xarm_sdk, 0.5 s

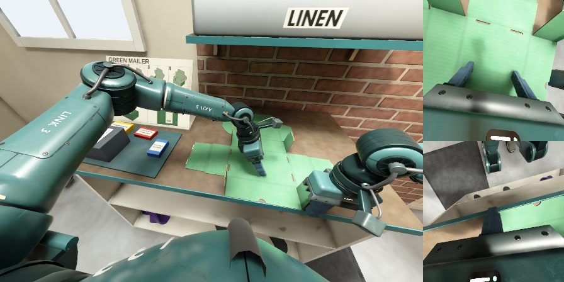R 298 -211 41, -5 9 -99, 3 100 9, 0. L 459 -105 18, -1 -48 -88, -100 1 0, 84. Base. Head 10 42. Camera 109 16 409, 73 13 -67, 17 -99 0
right.set_servo_cartesian([297.9, -210.7, 40.6, 174.9, -2.7, 178.7])
right.set_gripper_position(0)
left.set_servo_cartesian([458.5, -104.7, 18.0, 180.0, -28.9, -90.6])
left.set_gripper_position(646)
base.move(0.0, 0.0, 0.0)
head.move(9.9, 42.0)

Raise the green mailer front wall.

right.set_servo_cartesian([324.0, -211.7, 58.9, 174.5, -2.0, 178.8])
right.set_gripper_position(4)
left.set_servo_cartesian([458.1, -107.9, 3.0, 179.5, -28.5, -90.7])
left.set_gripper_position(653)
base.move(0.1, -0.1, 0.0)
